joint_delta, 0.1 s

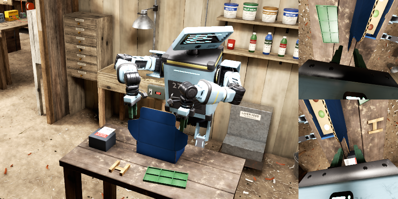R joints 121 21 -100 65 -74 89 -47, 591 -142 241, 0 5 -100, 100 1 0, 35. L joints 108 21 -77 64 -92 102 -46, 593 149 241, 0 -4 -100, -100 0 0, 34. Torso joints 480. Base. Camera 1999 573 1032, -84 -37 -40, -42 91 4

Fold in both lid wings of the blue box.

R494505498509496492504500 L493503498508498494504500 B500500500
